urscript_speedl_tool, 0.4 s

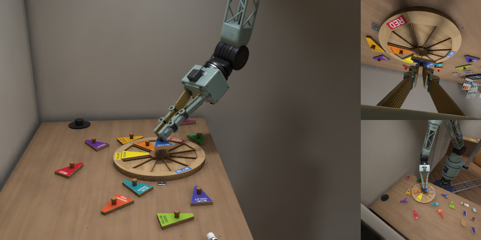R -49 480 1198, -63 58 -52, 59 -7 -80, 13. Base. Camera 577, 0 35 94, 100 0 0

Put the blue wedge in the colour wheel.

speedl(in_tool([0.014, 0.120, 0.028, -0.61, 0.05, -0.39]), a=5)
rq_move(255)
set_base([0.000, 0.000, 0.000])
